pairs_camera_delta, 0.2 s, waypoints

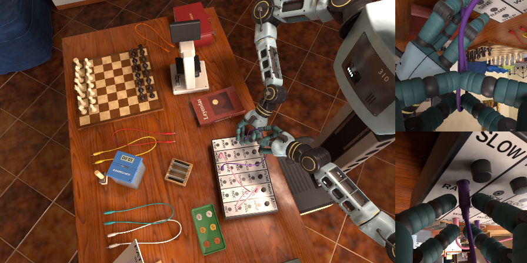R 179 29 1122, -44 74 51, 63 66 -40, 13, tips 18 -12 129, 19 18 130, -19 10 131, -19 -9 131. L 225 11 1013, -59 -34 73, -72 63 -29, 0, tips 19 4 110, 19 -6 110, -19 -7 129, -19 6 129. Base. Camera 1874, -2 -44 -90

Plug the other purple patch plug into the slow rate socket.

R: position x=+3 y=-14 z=-22 grip=+40 thumb thumb_x=+0 thumb_y=-20 thumb_z=+1 index index_x=+0 index_y=+18 index_z=+0 middle middle_x=+0 middle_y=+22 middle_z=+0 ring ring_x=+0 ring_y=-23 ring_z=+0 | L: position x=+0 y=+0 z=+0 thumb thumb_x=+0 thumb_y=-14 thumb_z=-13 index index_x=+0 index_y=+21 index_z=-22 middle middle_x=+0 middle_y=+4 middle_z=-1 ring ring_x=+0 ring_y=-4 ring_z=-1
